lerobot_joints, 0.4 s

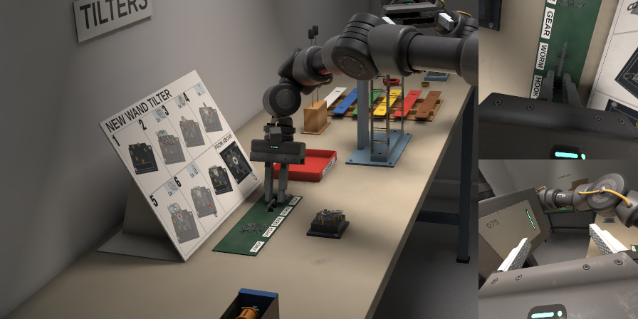R joints 65 39 -40 117 -48 49 -100, 377 -72 355, -50 86 -7, 87 50 0, 110. L joints 94 -14 -141 40 -76 32 58, 636 140 20, -3 34 -94, 100 8 0, 17. Torso joints 717. Base. Camera -24 1592 672, 43 -84 -33, -90 -44 -6
{"right_j1.pos": 64.7, "right_j2.pos": 39.1, "right_j3.pos": -40.0, "right_j4.pos": 117.1, "right_j5.pos": -47.9, "right_j6.pos": 49.0, "right_j7.pos": -99.9, "right_grip.pos": 100, "left_j1.pos": 94.3, "left_j2.pos": -14.2, "left_j3.pos": -141.1, "left_j4.pos": 40.4, "left_j5.pos": -75.8, "left_j6.pos": 31.6, "left_j7.pos": 57.5, "left_grip.pos": 16, "t1.pos": 717.1, "forward.pos": 0.0, "left.pos": 0.0, "turn_left.pos": 0.0}

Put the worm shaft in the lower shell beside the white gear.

{"right_j1.pos": 64.7, "right_j2.pos": 39.1, "right_j3.pos": -40.0, "right_j4.pos": 117.1, "right_j5.pos": -47.9, "right_j6.pos": 49.0, "right_j7.pos": -99.9, "right_grip.pos": 100, "left_j1.pos": 94.3, "left_j2.pos": -14.3, "left_j3.pos": -141.2, "left_j4.pos": 40.2, "left_j5.pos": -75.8, "left_j6.pos": 31.6, "left_j7.pos": 57.5, "left_grip.pos": 1, "t1.pos": 717.1, "forward.pos": -0.1, "left.pos": 0.0, "turn_left.pos": 0.0}
